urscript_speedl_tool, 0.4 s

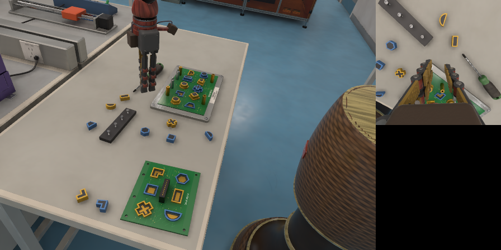R -85 446 709, 1 100 0, -46 0 89, 29. Camera 531, 7 65 76, 99 -11 0

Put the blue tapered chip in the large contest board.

speedl(in_tool([0.264, -0.069, 0.026, 0.00, -0.01, -0.71]), a=5)
rq_move(199)
